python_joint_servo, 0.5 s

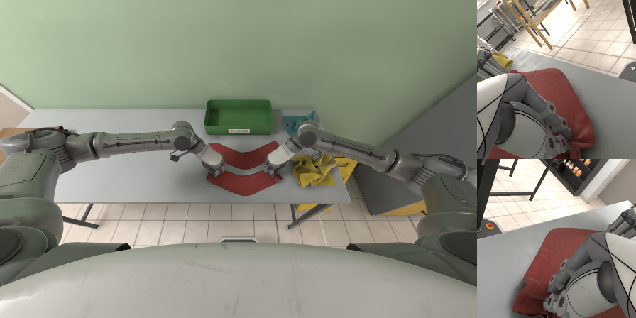R joints 37 54 -57 117 91 -64 -57, 457 -155 822, -1 2 -100, -39 92 2, 0, tips 17 43 135, 22 58 136, 6 57 136, -11 52 132. L joints 50 53 -74 118 89 -51 -48, 454 103 822, 0 -2 -100, 37 93 -2, 0, tips 17 -42 135, 27 -53 135, 5 -53 136, -11 -51 132. Torso joints 769. Base. Head 0 57. Camera 125 0 1454, 54 0 -84, 0 -100 0
right.servo_j([0.652, 0.942, -0.990, 2.039, 1.586, -1.124, -0.999])
right.gripper.move(0.000)
right.move_thumb(0.017, 0.043, 0.135)
right.move_index(0.022, 0.058, 0.136)
right.move_middle(0.006, 0.057, 0.136)
right.move_ring(-0.011, 0.052, 0.132)
left.servo_j([0.877, 0.922, -1.293, 2.060, 1.561, -0.890, -0.839])
left.gripper.move(0.000)
left.move_thumb(0.017, -0.042, 0.135)
left.move_index(0.027, -0.053, 0.135)
left.move_middle(0.005, -0.053, 0.136)
left.move_ring(-0.011, -0.051, 0.132)
torso.move(0.769)
base.move(0.000, 0.000, 0.000)
head.move(0.001, 0.999)

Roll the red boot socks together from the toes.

right.servo_j([0.712, 0.966, -0.954, 2.070, 1.637, -1.172, -0.941])
right.move_thumb(0.022, 0.077, 0.118)
right.move_index(0.021, 0.037, 0.127)
right.move_middle(0.006, 0.046, 0.130)
right.move_ring(-0.011, 0.052, 0.131)
left.servo_j([0.938, 0.948, -1.249, 2.087, 1.629, -0.941, -0.811])
left.gripper.move(0.001)
left.move_thumb(0.022, -0.077, 0.118)
left.move_index(0.020, -0.036, 0.127)
left.move_middle(0.005, -0.041, 0.129)
head.move(0.002, 0.998)
